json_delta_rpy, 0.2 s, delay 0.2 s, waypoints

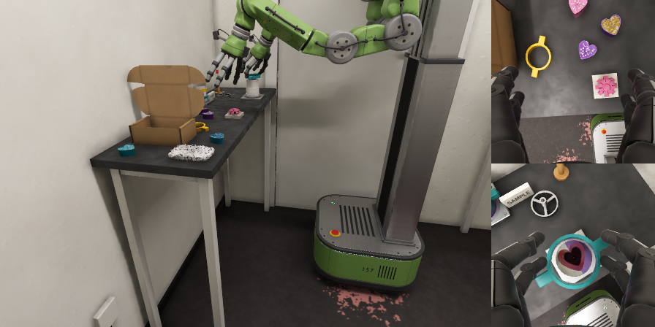R 585 -138 924, 48 -28 -83, -51 -86 0, 67, tips 18 -41 147, 18 41 146, -18 43 147, -18 -43 147. L 599 252 950, 42 5 -91, -14 -98 -11, 126, tips 18 74 147, 18 -74 147, -18 -74 147, -18 74 147. Base. Camera 274 1233 1115, 22 -87 -43, -97 -24 -3

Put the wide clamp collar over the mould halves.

{"right": {"position": {"x": 2.4, "y": -1.5, "z": -6.0}, "thumb": {"thumb_x": 0.0, "thumb_y": -0.1, "thumb_z": 0.0}, "index": {"index_x": 0.0, "index_y": -0.2, "index_z": 0.0}, "middle": {"middle_x": 0.0, "middle_y": -11.1, "middle_z": -1.1}, "ring": {"ring_x": 0.0, "ring_y": 11.2, "ring_z": -1.1}}, "left": {"position": {"x": 0.2, "y": -0.1, "z": 0.0}, "rotation": {"roll": -0.3, "pitch": -0.2, "yaw": -0.8}}, "base": {"forward": 0.5, "left": 0.0, "turn_left": 0.0}}
